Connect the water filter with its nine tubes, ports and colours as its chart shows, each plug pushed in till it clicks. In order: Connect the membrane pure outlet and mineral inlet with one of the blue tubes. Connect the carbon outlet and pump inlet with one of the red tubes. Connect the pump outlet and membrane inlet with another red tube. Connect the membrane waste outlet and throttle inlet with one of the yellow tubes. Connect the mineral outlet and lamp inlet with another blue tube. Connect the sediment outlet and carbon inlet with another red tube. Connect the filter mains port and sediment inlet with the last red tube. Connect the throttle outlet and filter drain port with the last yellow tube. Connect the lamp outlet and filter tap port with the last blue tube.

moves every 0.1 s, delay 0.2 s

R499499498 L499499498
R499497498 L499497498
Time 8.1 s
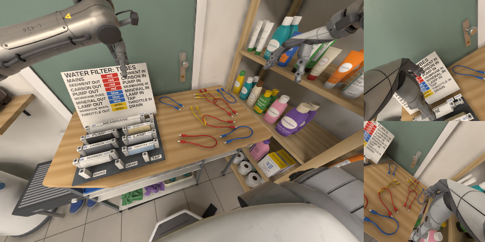C545 R593546363500600500464500593104t509490633i525612635m507613635r489613631e645553288 L443548377500600500536500407103t509510633i525388635m506387635r489387631e387524296 E479546

R500492498e500492500 L499492498e502494501
R500485499e500486501 L499485499e502487501
R499479498e500480502 L499479498e502482501
R499478498e500479501 L500478498e502482502
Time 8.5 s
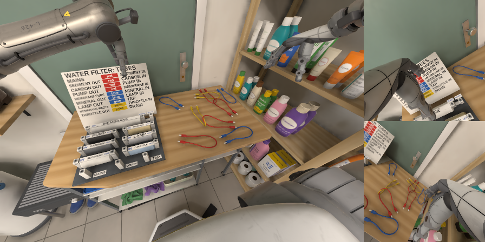C546 R593546363500600500464500593104t509490633i525612635m507613635r489613631e645553288 L443547376500600500536500407103t509510633i525388635m507387635r489387631e387524296 E479546

R499476498e500477501 L499477498e502480502
R499477498e500478501 L499478499e501479501
R499477498e500477501 L499477499e501479501
R500478499e500477500 L500478498e501479501
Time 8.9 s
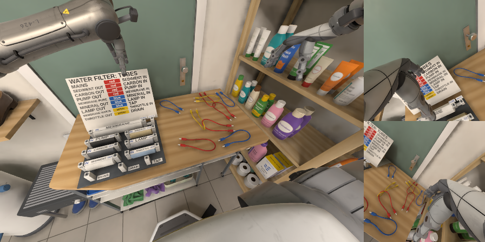C545 R593545363500600500464500593104t509490633i525612635m507613635r489613631e645553288 L443546377500600500536500407103t509510633i525388635m506387635r489387631e387524296 E479546

R500477499e500477500 L500478498e501479501
R499476498e500477500 L499477498e501479501
R499475498e500476501 L499476498e502478501
R499479498e500479500 L499479498e502480501
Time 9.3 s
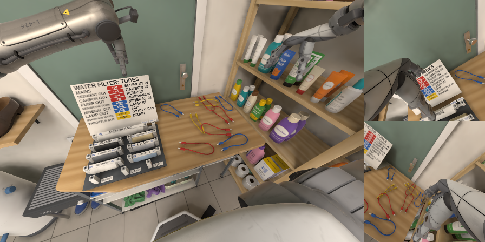C545 R593545363500600500464500593104t509490633i525612635m507613635r489613631e645553288 L443546377500600500536500407103t509510633i525388635m506387635r489387631e387524296 E479546

R499482498e500482500 L499482498e501483501
R499481498e500481500 L499481499e501483502
R500478498e500478500 L499478499e502480502
R500479498e500478500 L500479498e501480501
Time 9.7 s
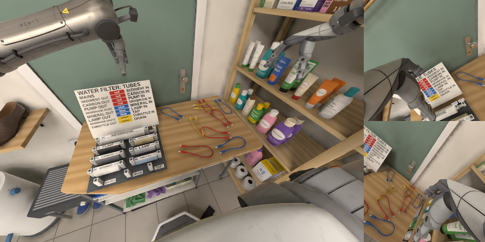C545 R593545363500600500464500593104t509490633i525612635m507613635r489613631e645552288 L443546376500600500536500407103t509510633i525388635m506387635r489387631e387524296 E479546

R499484498e500482499 L500484497e500483501
R499491498 L499491498e500490501
hold
hold
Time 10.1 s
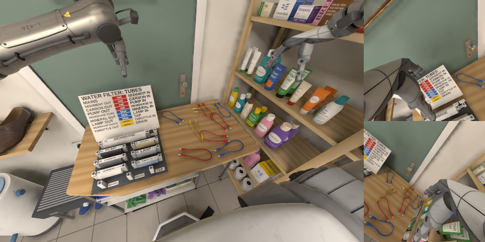C545 R593546363500600500464500593104t509490633i525612635m507613635r489613631e645553288 L443548376500600500536500407103t509510633i525388635m506387635r489387631e387525296 E479546

hold
hold
hold
Li499500500m500502500
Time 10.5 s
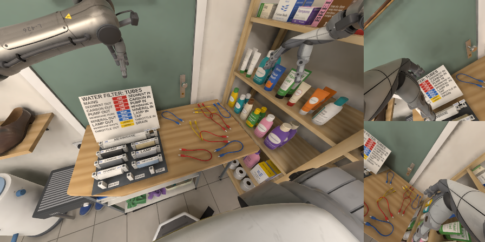C546 R593547363500600500464500593104t509490633i525612635m507613635r489613631e645553287 L443548377500600500536500407103t509510633i525388635m506387635r489387631e387524296 E479546

Li497500500m499521498r499511501
Li494500500m498547484r499545493
Li493500500m500557458r500563468
Lm501540455r501552444
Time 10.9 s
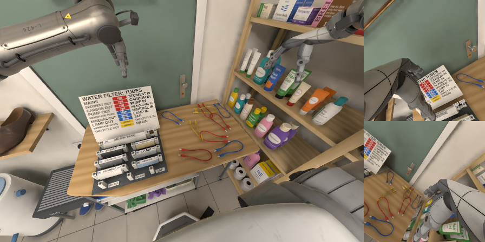C545 R593547363500600500464500593104t509490633i525612635m507613635r489613631e645553287 L443548377500600500536500407099t509510633i523388635m506402634r488395632e387524296 E479546

Lm502516468r502523451
hold
Lm500501493r500500492
Lm500500495
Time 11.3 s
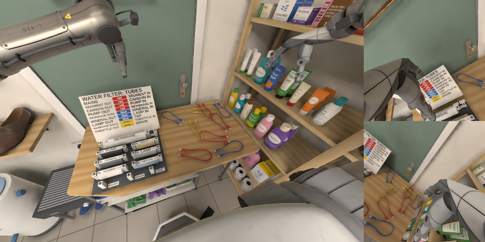C545 R593547363500600500464500593104t509490633i525612635m507613635r489613631e645553287 L443548377500600500536500407073t509510633i517389635m506453586r489457576e387524296 E479546

Ri499500500m500498500 Lm500500497
Ri497500500m499479498r500489501
Ri494500500m498453484r499455493
Ri493500500m500442458r499437468
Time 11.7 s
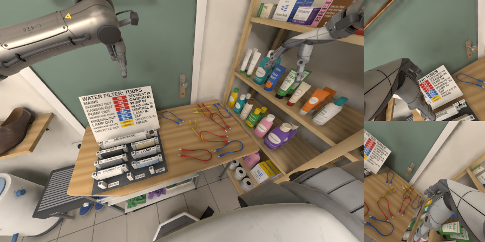C545 R593547363500600500464500593104t509490633i524612635m507611635r489613631e645553287 L443548377500600500536500407073t509510633i517389635m507453580r489457572e387524296 E479546

Rm501460454r500448443
Rm502484468r500477451
Rr501496478
Rm500499493r501500493
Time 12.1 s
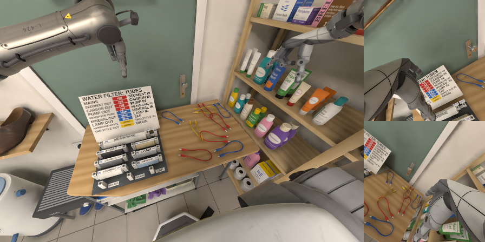C545 R593547363500600500464500593074t509490633i517611635m506548591r488543586e645553287 L443548377500600500536500407073t509510633i517389635m507453580r489457572e387524296 E479546

Rt500502501i499500500 Lt500498501i499501500
R493504502t501506501i500496501m500500497 L501504498t501494501i500504501
R484513507499499502500t502509501i500493501 L503512498501501498500t502491501i500506501
R472524514498498503500t502510500i500491500r500501499 L505524499501501497500t502490500i500507499
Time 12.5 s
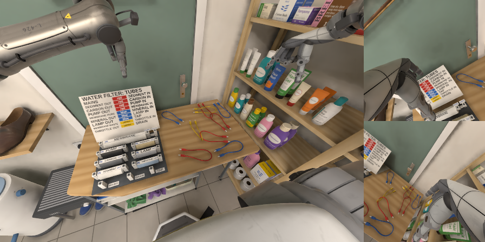C545 R593547363500600500464500593072t509491633i516610635m506547581r489543572e645553287 L443548377500600500536500407071t509509633i516392635m507453580r489457572e387524296 E479546

R461534520498498505500i500490499 L506534499501502495500i500504499
R454540523498497506500i500490498 L509541499501502494500i500503498
R453541524498497506500t501502499i500490495 L510544499502503494500t501498499i500504499
R456539522499498506500t501505500i500490492 L510541498502503495500t501495499i500508496
